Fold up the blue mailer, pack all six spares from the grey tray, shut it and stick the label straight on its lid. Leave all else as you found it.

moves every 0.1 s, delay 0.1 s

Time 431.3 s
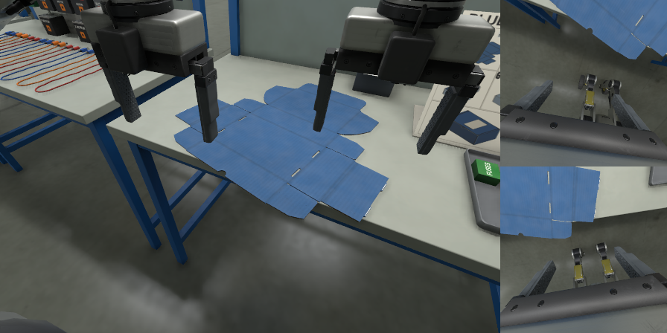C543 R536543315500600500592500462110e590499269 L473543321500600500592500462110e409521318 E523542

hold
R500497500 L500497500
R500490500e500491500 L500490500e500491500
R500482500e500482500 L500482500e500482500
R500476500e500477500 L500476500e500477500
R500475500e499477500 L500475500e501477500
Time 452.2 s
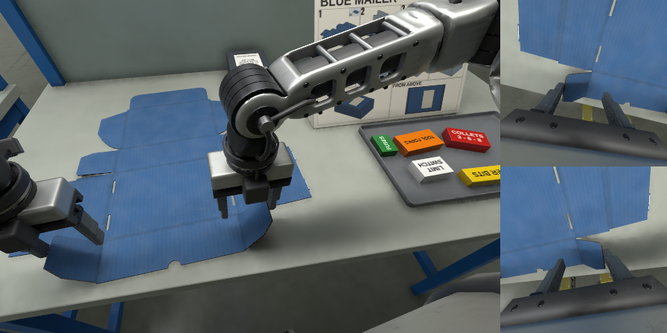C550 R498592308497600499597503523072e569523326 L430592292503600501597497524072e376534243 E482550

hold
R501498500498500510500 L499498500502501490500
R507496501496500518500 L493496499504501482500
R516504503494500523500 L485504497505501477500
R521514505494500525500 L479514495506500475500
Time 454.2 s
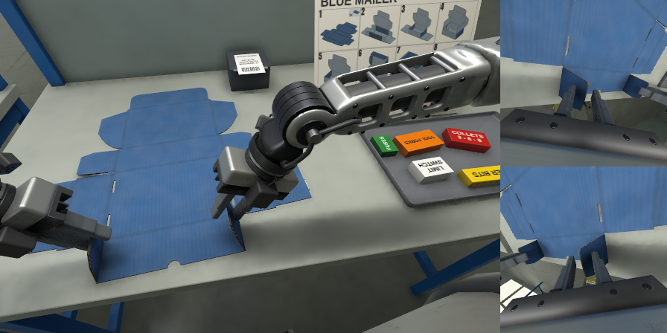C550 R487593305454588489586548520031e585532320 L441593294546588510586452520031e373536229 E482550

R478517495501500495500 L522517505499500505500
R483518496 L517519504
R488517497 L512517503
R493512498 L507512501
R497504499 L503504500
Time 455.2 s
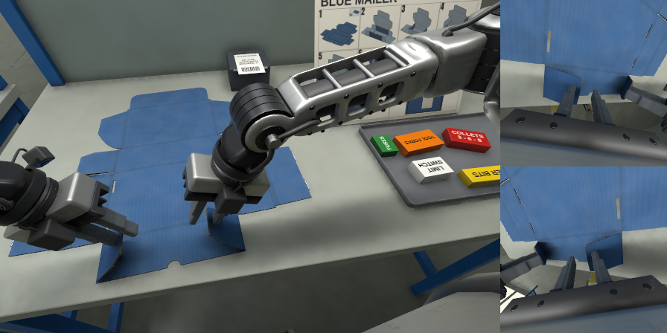C550 R481591303459591490588542521031e572531325 L448591296541591510588458520031e375538240 E482550

R509478526502500494500 L480478520498500506500
R508487539501500493500 L475488532498500507500
R511496548501500493540 L469496538498500507540
R513504553502500492500 L466504542498500507500
R513509555502500492500 L464509544499500508500
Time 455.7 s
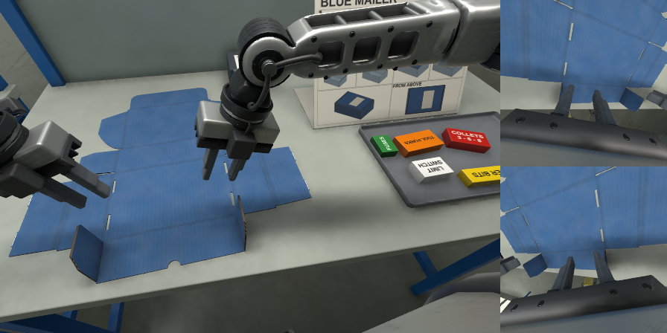C550 R486583322469595492592532522051e576525324 L435583310532595507592468522051e376533245 E482550

R513512555502500493500 L463512544499500508500
R513513555502500493500 L464513543499500508500e515499528
R513514554502500493500e484501505 L465514543499500508500e518499530
R512517551502500492500 L466517542499500508500e522501533
R508523542503500492500 L474523535499500508500
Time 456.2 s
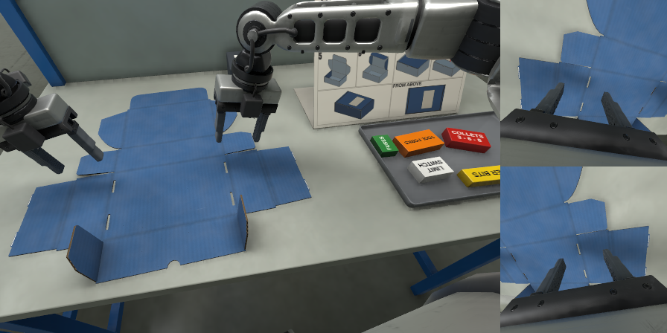C550 R493590351481598495596519522071e570526326 L416590333519598504596481522071e384533260 E482550

R504529530503500493500 L482529526499500508500
R501529519503500493500 L490530516499500508500
R499525510502500493500 L496526509499500508500
R498514503 L499516504
R499505500
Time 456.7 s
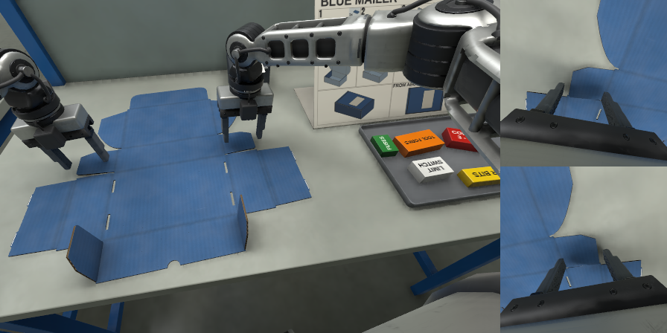C550 R495603363495600498597506523071e558531328 L409603343506600501597494522071e395537272 E482550

R500500500501501500500
hold
hold
R499507500500500501500 L502507501
R498512499 L504512502500500499500
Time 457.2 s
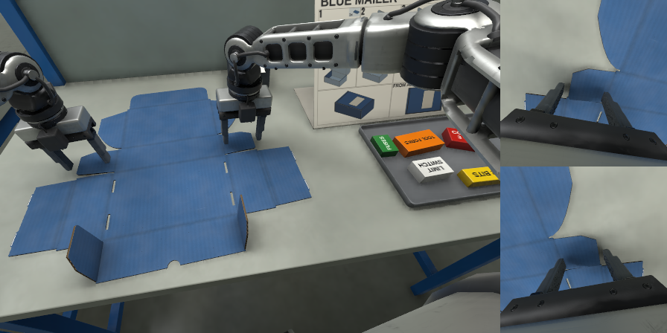C550 R494604363494600499597506522071e558532328 L410604344505600501597494522071e395538273 E482550

R495510499 L507510502
R492504498500500501500 L507503502501500499500
R493501498 L507501501
L503501501
R496498499500500500500 L503498501499500500500
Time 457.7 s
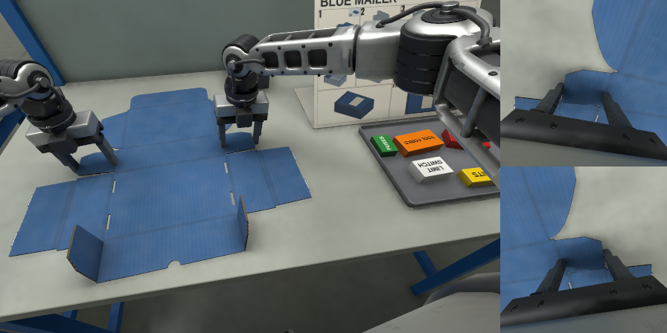C550 R493607363494600499597506522071e556533328 L412607344506600502597494522071e396539273 E482550

R495494499500500499500 L503494501499500501500
R495489498 L504489501
R494486498 L506486501
R493484498 L508484502
R491483498 L509484502
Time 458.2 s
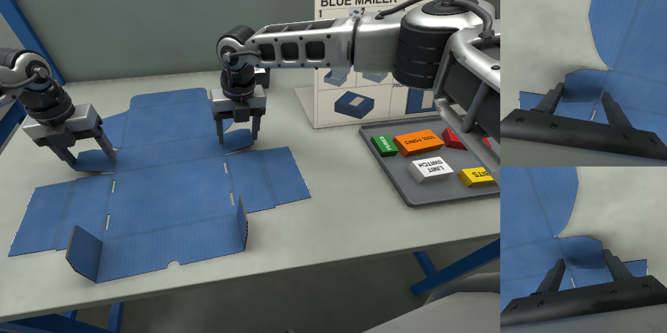C550 R492602363496600499597504522071e555531328 L413602344504600501597496523071e397537274 E482550

R490484497 L510484503
R489485497 L511486503
R488486496 L512487503
R488488497500500502500 L511487502502500498500
R496489499503500509500 L504488501508500493500
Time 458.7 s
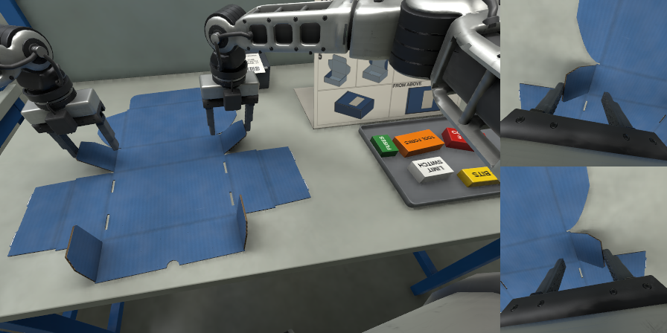C550 R487594361495600499597505522071e552527328 L418594346505600502597494522071e397533275 E482550

R505491501507501518500 L493491499514499487500
R516501504509503525500 L484501496518497482500
R522514505510505528500 L479513495521495479500
R519522505510506528500 L481523496521494479500
R511522502509506525500 L488523497519494481500
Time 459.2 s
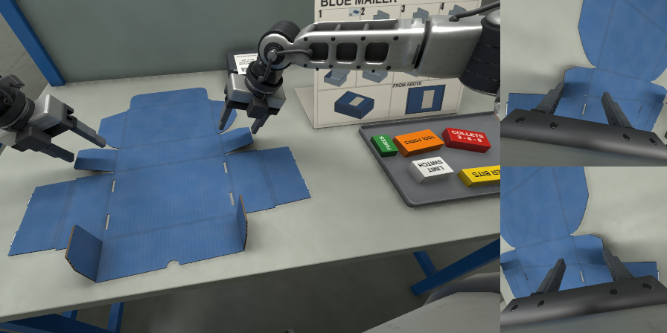C550 R493596363459590514590538520071e575531324 L411596344531590531590462521071e384539259 E482550

R499514499505504515500e519513489 L500514500512496489500
R489504497502502506500e499503500 L510504503504498496500
R484495497e491498505 L516495505
R485491497e489497506 L515491503
R485484497e492492505 L515484503
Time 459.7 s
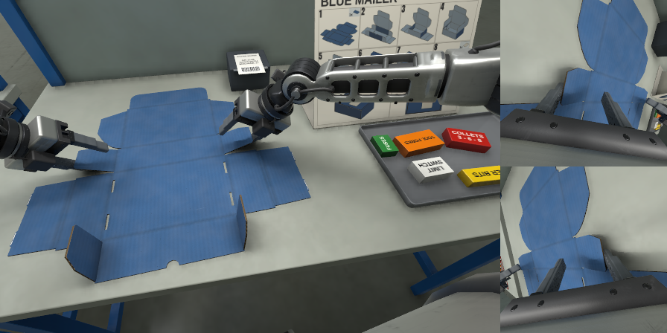C550 R490599362444580523583553519071e585537319 L414599345541580544583447519071e381546250 E482550

R484480496500500500480 L516482503500500500479
R485484496 L515484504
R485488497499499500461 L515488503500500500468
R484495496497498498500 L517494504497502501500
R481500496496497495500 L519500504494503503500
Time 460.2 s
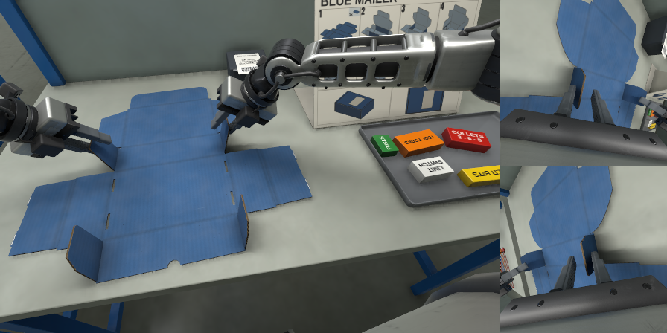C550 R482591360444580521583553519030e580534322 L422591347541580544583448519030e381543252 E482550

R477505495496497493500 L522506505493503504500
R475508495496497493500 L525509506493503504500e516496526
R476514495494496493500 L524513506492504504500e518496526
R478518495493496493500 L522516505491504503500e520500525
R483519495493496495500 L517519503491504501500
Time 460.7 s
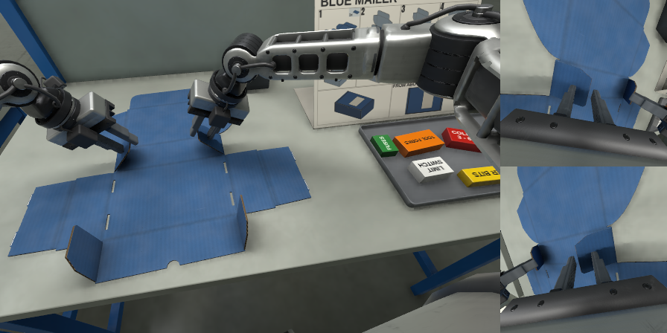C550 R470596358454588510588544520030e564534327 L434596350537588530588456520030e388541264 E482550

R488516496493496498500 L513518502492504499500
R493511499495498499500 L507512501495502499500
R497504500 L503504501
R501490501 L498490500
R505476501 L496476499
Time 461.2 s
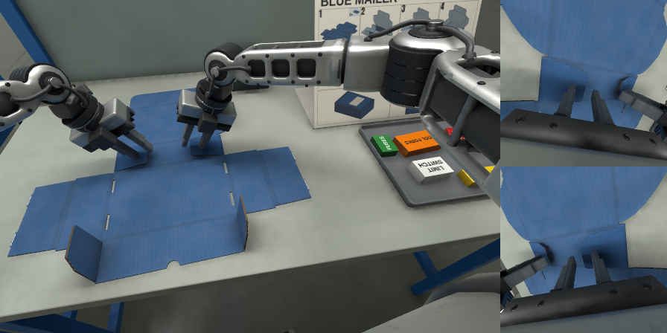C550 R465601356457590501589542520030e554538327 L439601350539590519588458520030e396543271 E482550

R510466502 L491466498
R514465501 L487464496
R516469494500499497500 L487469488498501503500
R519475486500499494500 L489475478497501505500
R529483481499500493500 L482483470496501506500
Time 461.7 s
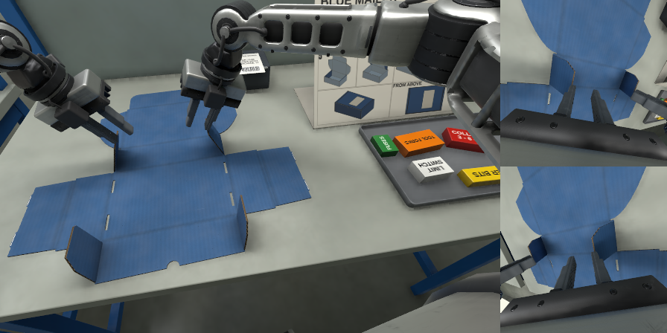C550 R472585355459591501589540521030e560530327 L433585347536592518590461520030e391536269 E482550

R541490481499500492540 L471490465496500507540
R549500484499499492500 L463499465496500507500
R553506488500499492500e538493488 L458506466496501507500
R555510489499499492500 L455510466496501507500
R554511489499499492500 L456511466496501507500e485496470
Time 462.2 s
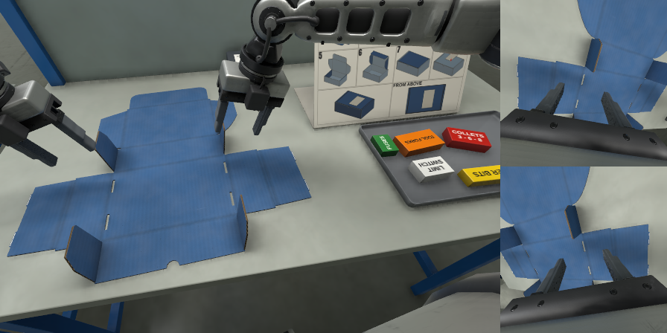C550 R496582347472596500594527521070e577524324 L416582329524596512594474522070e381531255 E482550

R552516489499500492500 L459516468496500506500
R546522490500500492500 L463522472496500507500
R533530492499499492500 L474530478496501507500
R519534494499499492500 L485533487496501507500
R510532497500500492500 L493532493496501507500
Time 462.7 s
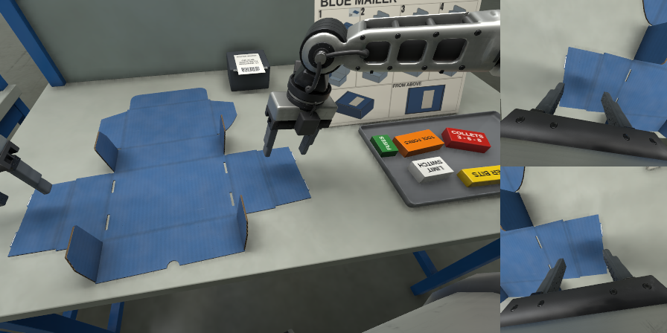C550 R519596341487599499597512522070e592527316 L397596314511599504597488522070e375534241 E482550

R505525498500500492500 L497525496497500506500
R501513499 L499514498498500504500
R500504499
R500500500
hold
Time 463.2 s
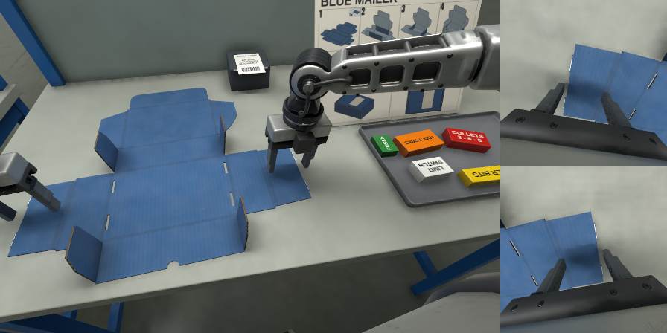C550 R520603341495600499597506522070e589529318 L396603313505600501597495522070e376536243 E482550

R500501500 L500501500
R499508499 L501508500
R498514498 L501514500
R495511498 L504511501
R493504498 L507504502
R493502499
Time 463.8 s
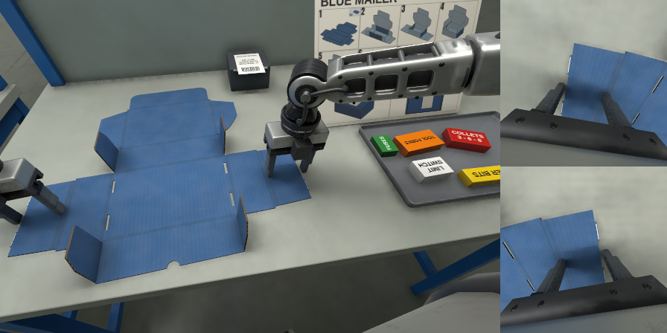C550 R519607340495600499597505522071e587531319 L397607313505600501597495522071e377537244 E482550

R496500499 L504500501
R495494499 L504494501
R494486499 L506486501
R492482498 L508482502
R490483497 L510484502
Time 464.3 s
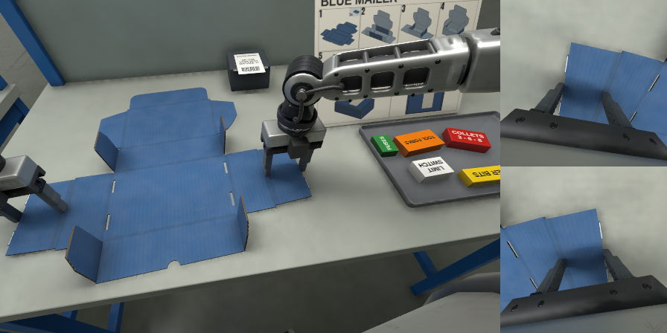C550 R518605340496600499598504522072e587530319 L398604313504600501597496523072e377536244 E482550

R488485497 L513486503
R486486497 L515486504
R483487496 L517487504
R482488496 L518489504
R482491496e491494504 L518492504
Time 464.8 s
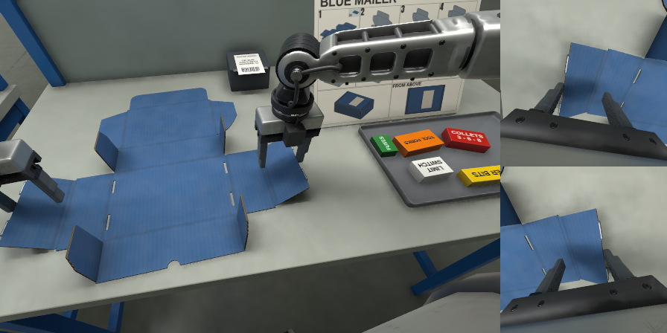C550 R515596340497600500598503521073e584527321 L401596314502600501597498523073e377534246 E482550

R485495496 L515496503
R497501499 L503502501
R510508502 L490509498
R520517504499500504500 L481516496501501495500
R522522505499500505500 L478521495501501494500
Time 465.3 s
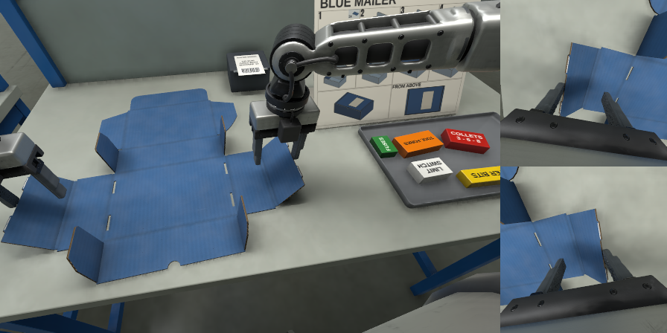C550 R514595339496600499597504522070e584526321 L402595314503600501597496522071e377533246 E482550

R513526503498500506500 L486526497502500495500
R501526500499500505500 L500527500502500495500
R493515498499500504500 L508515502501500496500
R490501498499500504484 L510500502501500497484
R491488499499500506500 L509488502501500495500
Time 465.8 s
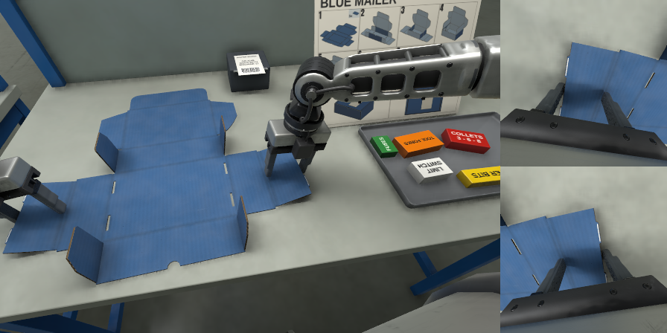C550 R518606340488599497597513522070e590532317 L398606313513599503597487521070e376538242 E482550

R487481497499499509500 L514483503502501490500
R486482496498499512500 L516485503502501488500
R491485498497500512480 L510486502503500488479
R493488498497500512500 L507488501503500488500
R494493498497500511479 L505492501502500489480
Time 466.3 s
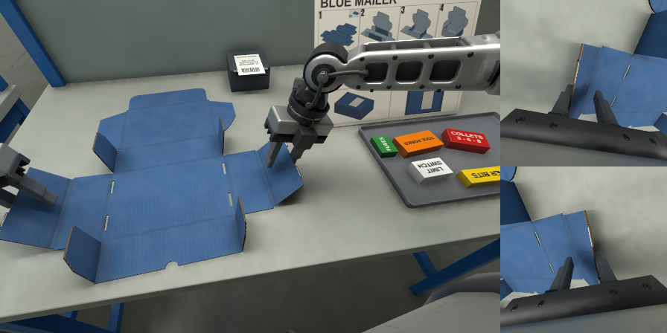C550 R514598339471596494593529521035e595531314 L403598314529596507593471521034e375537239 E482550

R498498499498500507500 L501497501501500493500
R502501501 L498500500
hold
L499501500
hold
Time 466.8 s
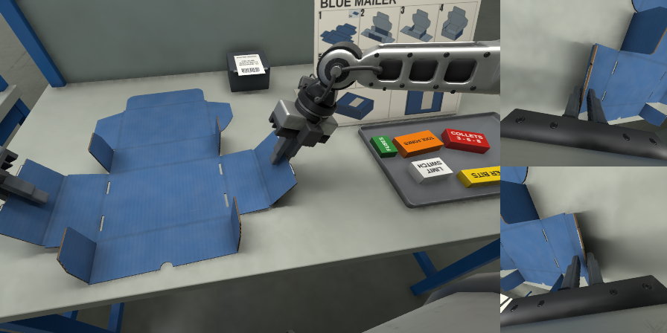C550 R514597339463593491590538520014e597532312 L403597314537593508590463520015e375537238 E482550

R500500500500500500486 L500501500500500500486
hold
hold
hold
hold
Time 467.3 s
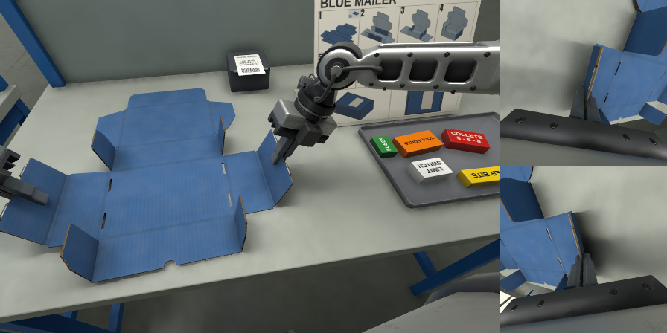C550 R513596339462592491590539520002e597532312 L404597314538592508590461520003e375538239 E482550

L496500499
hold
hold
R498499500502500494500 L500505501499500506500
R492494499502501490500 L504507503498500510500
R489487498503500488500 L507497504498500512500
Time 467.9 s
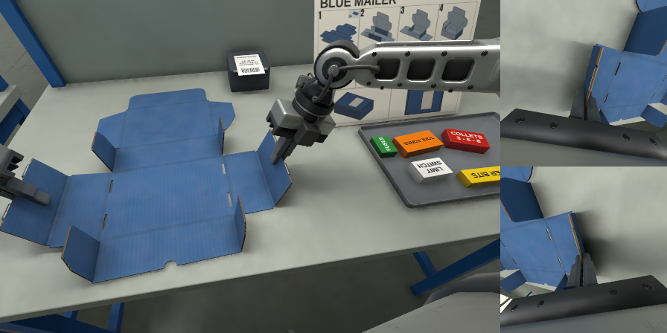C550 R512596339466594492591535520002e597532313 L404598314533594507592466520002e375538239 E482550

R487481497503500489500e477483515 L510485504498500511500e502487512
R483477496503500489500 L515479504498500511500
R479477496502500489500 L519478504498500511500
R475479495502499490500 L523480505498500511500
R473482494502499490500 L525483506498500511500
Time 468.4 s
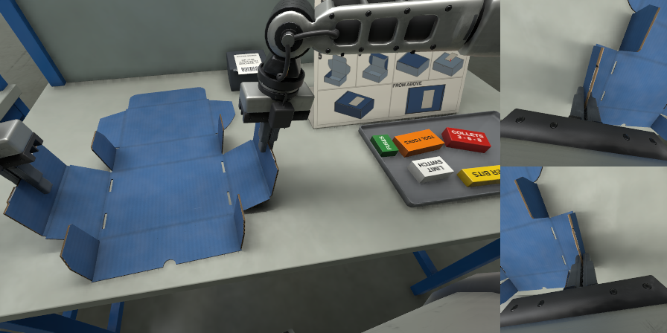C550 R506584338492600498597508521002e582522322 L409588316509600502597490522002e377531247 E482550

R471487493502500490500 L526488506498501512500
R472492493502500491500 L523493505498501511500
R480498495502500495500 L516498504499500507500
R491504498500499502500 L507503502500500500500
R510511502497499516500 L491509498503500485500
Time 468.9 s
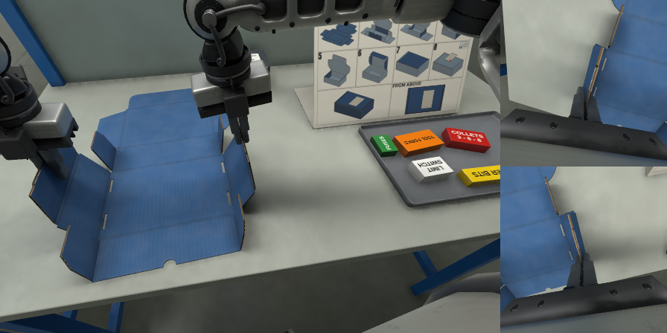C550 R496577335512599502597488521002e561515327 L418582318489599498597511522002e383526260 E482550

R524516505494500529540 L478514495506500472540
R523517505494500526540 L478516495505500476540
R516510504497500514536 L485510497503500487540
R511489502499500506500 L489481498502500495524
R509471502499502502540 L491456497500500499460
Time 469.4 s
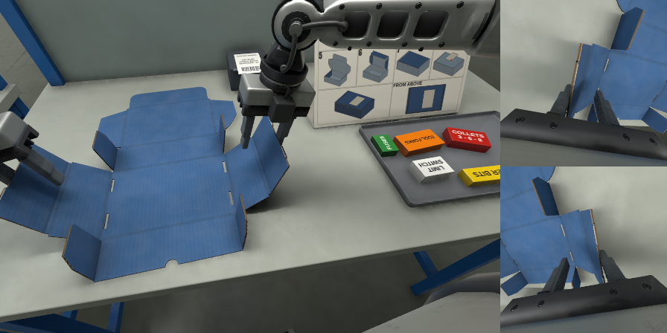C550 R505582337481598496596520521056e584523320 L410586316520598504596479521045e377531246 E482550

R500473507499513499540e497484500 L504462493500500501460
R491490513498527496514 L519487488499500502460
R483500517497535495500 L530503483499500503484
R480501520497536495500 L538505479499500503500
R477500523497536496500 L546505474499500503500
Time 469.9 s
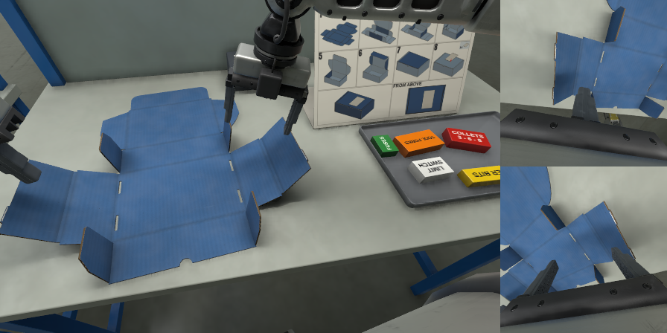C550 R500574344485599500596515475100e578518323 L420575309516599504596483521000e376527244 E482550

R474501524498536496500 L551506472499500502500e503498510
R473501525498536496500 L553507472499500502500e508497517
R473501525498536495500 L555506473499500502500e511498525
R475507524497536495500 L557505478499500502500e520499537
R477514522497536496500 L559505484499500502500e527498545
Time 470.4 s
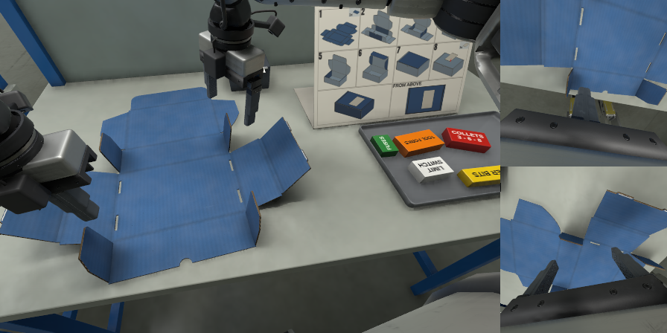C550 R488575356493600502565506425100e560516327 L446578296512599503597488521000e379527251 E482550

R484524515498534496500 L561504490499500502500
R491532508499530496500 L561503493499500502500
R497536503499519498500 L561503494499500503500
R500536500500507500500 L561504495
R501532499 L559507496500500502500
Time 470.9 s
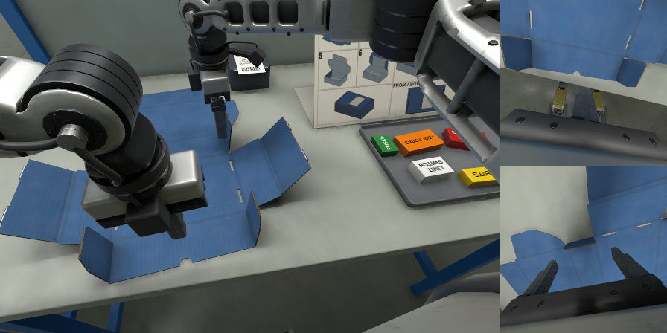C550 R482589361500600499522499402100e545522328 L478580291506600501598494521000e400526277 E482550

R500527499 L554513496500500502500
R500522499 L538524497500500502500
R500518499500500500500 L521533500499500502500
R500510500 L507533502499500502500
L502527502500500502500
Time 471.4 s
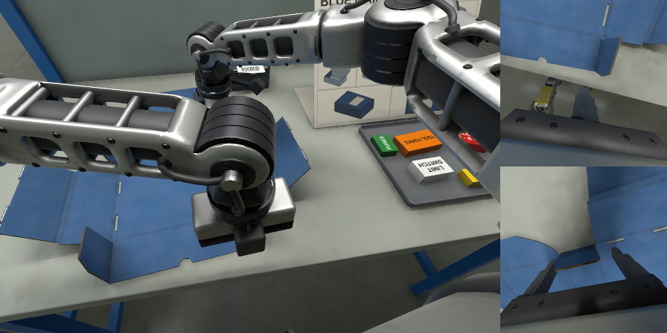C550 R482602361500600500522500402100e544529328 L498591290502600500598499521000e425530290 E482550

R500500500 L500516501
L499506500
L499500500500500500500
hold
R501501500500500500484 L501500501
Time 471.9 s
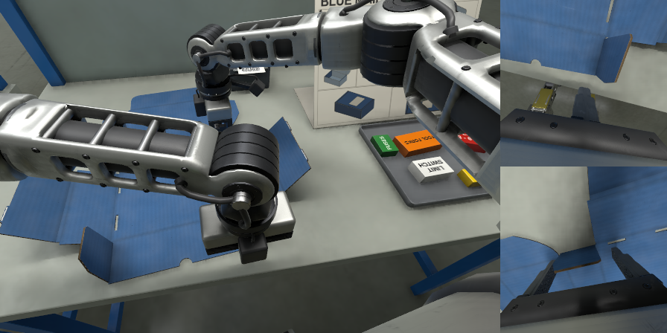C550 R482602361500600500522500402100e544530328 L498597290500600500598500521000e427533291 E482550

R506504502500498500500 L505501505500499500500
R510507503500496500500 L509503510500498500500
R509506503500496500500 L512504513500497500500
L511503514500497500500
L506498513502498500500
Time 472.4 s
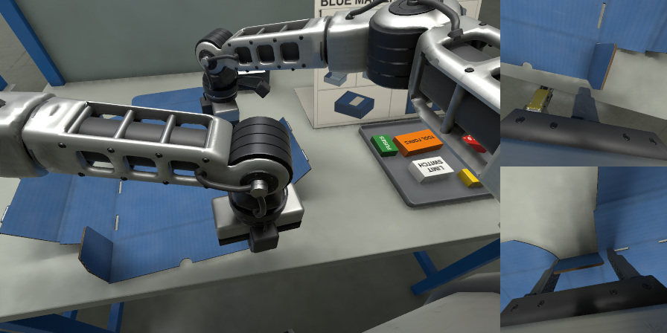C550 R485604362500600500526500403084e546531328 L502598295500600500597500525000e430534291 E482550

L500493512506499501500
L497488513510500502500
L496486516513500504500
L494486520516500505500
L492488524519499505500
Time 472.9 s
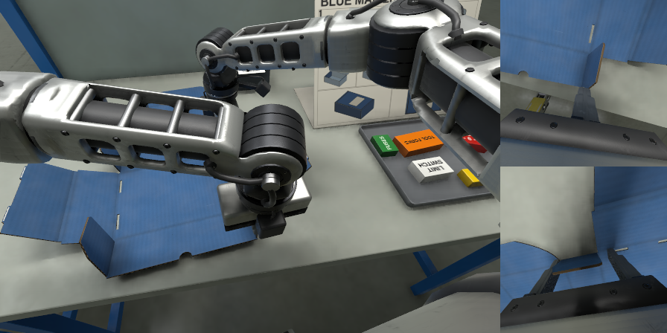C550 R485604363500600501526501403086e546531328 L503593301496599514597500525000e433530292 E482550

L491490528520499505500
L490492532519499505500
L489494536518499505500
L488496538517500505500
L490499533515500505500
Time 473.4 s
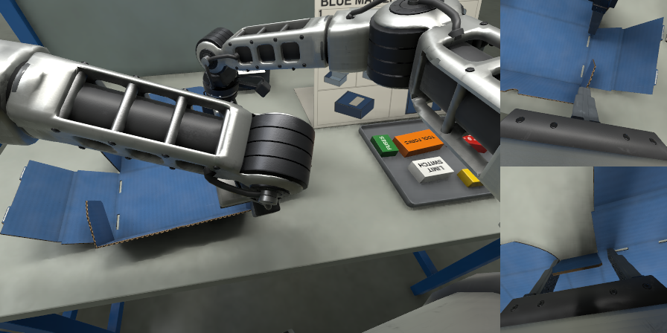C550 R485604363500600501526501403085e546531328 L499588315488589545597500526000e435522292 E482550

R500500497 L492504526513500504500
R501490498e502492500 L494507518509500502500
R502480499e503486501 L495508511505500501500
R502483499 L496508507
R502493498
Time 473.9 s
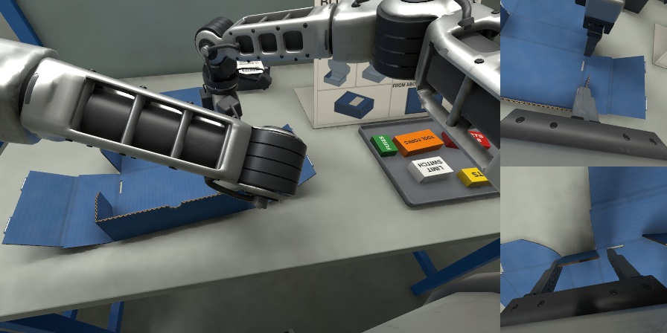C550 R486598363500600501526501404085e547527328 L496588325485579560597499525000e436520293 E482550

R502495494 L497508504500499501500
R502492491
R503489487 L497507503
R504488484
R505488480
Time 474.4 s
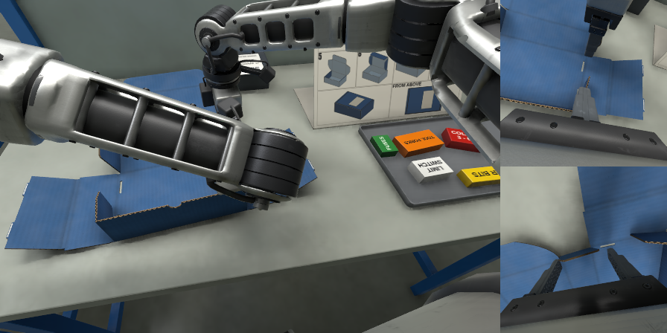C550 R487592359499600502526502404086e552523328 L496588325484579560597500526000e437520293 E482550

R506490477498500499486
R506493477
R506497478497500499484
R505500480
R505504480
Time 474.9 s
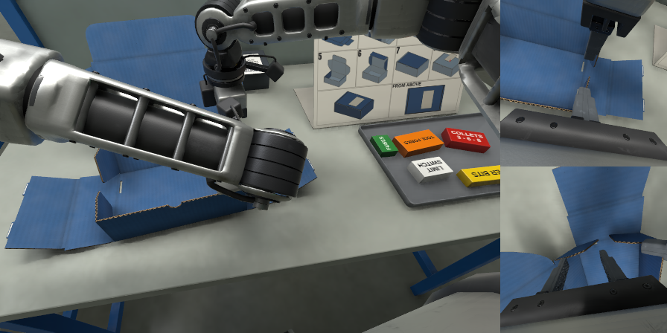C550 R489587350499600503526503404059e557519328 L496588326484579560597500526000e437520293 E482550

R506506479
R507509478
R506510481
R504511485 L497506502
R502509491 L498498497
